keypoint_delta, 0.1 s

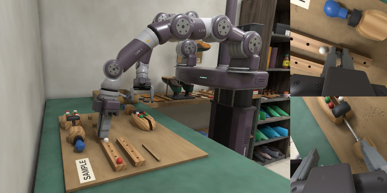R -8 211 967, 4 77 -64, -100 1 -5, 94. L -139 255 609, -14 98 -10, -58 0 81, 15. Base. Camera 298, 1 19 98, 100 -3 0

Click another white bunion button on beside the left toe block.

R500500500 L502488502509500488492500512 B500500500
